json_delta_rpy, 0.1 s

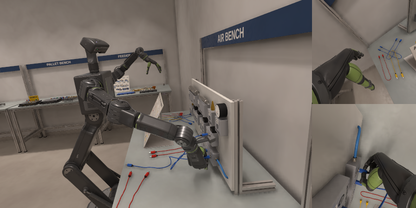R 601 -457 70, 51 77 -39, -2 -44 -90, 2, tips 16 34 107, 18 57 109, 7 45 63, -10 43 56, -22 42 51. L 403 448 413, -1 -1 -100, -100 1 1, 96, tips 15 12 123, 21 -106 124, 4 -106 125, -13 -107 122, -28 -104 102. Base. Camera 399 -1228 554, 0 97 -25, 99 -2 -11

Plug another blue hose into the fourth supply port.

{"right": {"position": {"x": 2.1, "y": -0.6, "z": 0.3}, "grip": 0.00}}
